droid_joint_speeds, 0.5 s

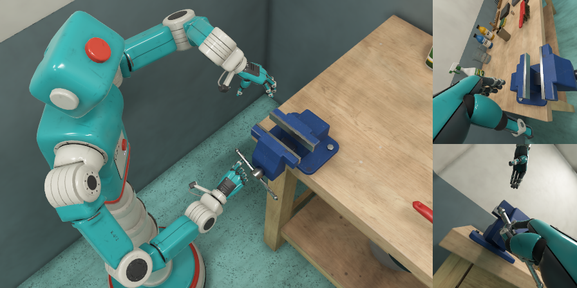R joints 25 31 -55 93 -153 -15 -157, 359 24 914, 43 76 -49, 49 26 83, 0, tips 22 51 63, 16 53 84, 3 27 42, -6 25 39, -15 25 36. L joints 91 42 -60 106 62 -98 55, 394 118 1100, 0 0 -100, -100 0 0, 63, tips 10 8 81, 14 -69 82, 3 -70 83, -8 -70 80, -19 -69 68. Torso joints 391. Camera 384 -544 1909, -8 54 -84, 100 5 -6

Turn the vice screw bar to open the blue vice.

[0.05, 0.00, 0.26, -0.29, 0.09, -0.06, 0.02, 1.00, 0.000, 0.000, 0.000, 0.009, 0.019, -0.007, 0.000, 0.000, 0.000, 0.000, 0.000, 0.000, 0.000, 0.000, 0.000, 0.00, -0.01, -0.01, -0.04, -0.01, 0.02, -0.02, 0.00, 0.000, 0.000, 0.000, 0.000, 0.000, 0.000, 0.000, 0.000, 0.000, 0.000, 0.000, 0.000, 0.000, 0.000, 0.000, 0.000]
